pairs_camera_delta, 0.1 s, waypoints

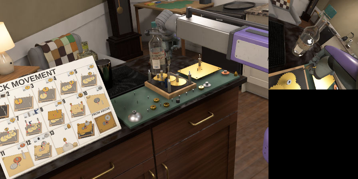R 166 -159 1319, 13 89 43, 24 -45 86, 6, tips 15 36 122, 23 58 122, 6 56 123, -8 30 69, -17 31 61. Base. Camera 599, -12 -89 -45

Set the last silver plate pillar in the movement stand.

position x=+3 y=+24 z=+12 grip=-6 thumb thumb_x=+1 thumb_y=+5 thumb_z=-2 index index_x=+0 index_y=-2 index_z=-1 middle middle_x=+0 middle_y=-3 middle_z=-1 ring ring_x=+0 ring_y=+0 ring_z=-1 little little_x=+1 little_y=+0 little_z=+0 | base forward=+0 left=-1 turn_left=+0.0
